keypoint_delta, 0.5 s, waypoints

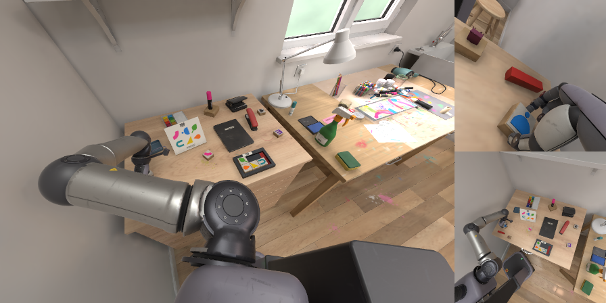R -317 584 276, 0 100 -1, -12 -1 -99, 22, tips 13 14 104, 13 62 105, 5 37 60, -8 34 53. Base. Head -83 52. Camera 1408, 0 79 62, 100 0 0

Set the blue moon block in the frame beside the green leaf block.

R550450519492500488508500516t501518497i502483496m500500495r500500497 B500500500
